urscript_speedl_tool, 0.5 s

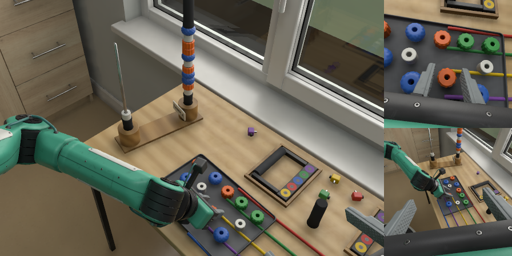R 157 424 227, -32 44 84, 89 -16 43, 110. L 56 776 502, 52 74 42, 64 0 -77, 42. Base. Camera 817, 1 71 70, 100 -1 0

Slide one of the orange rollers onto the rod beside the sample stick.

speedl(in_tool([0.000, 0.000, 0.000, 0.00, 0.00, 0.00]), a=5) # right
rq_move(0) # right
speedl(in_tool([-0.019, 0.000, 0.021, 0.00, 0.00, 0.00]), a=5) # left
rq_move(159) # left
set_base([0.000, 0.000, 0.000])
